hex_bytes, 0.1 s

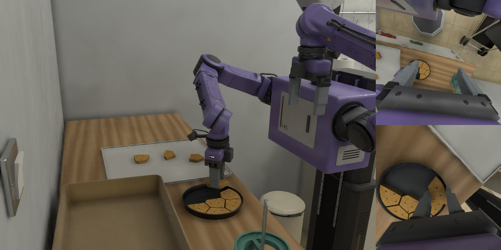R 95 518 1016, 4 99 10, 38 -11 92, 38. L 311 248 916, 0 100 0, 34 0 -94, 94. Base. Camera 566, 0 32 95, 100 -1 0

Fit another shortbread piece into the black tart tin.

80C7F78278008027E49E6800800800800800800000800800800
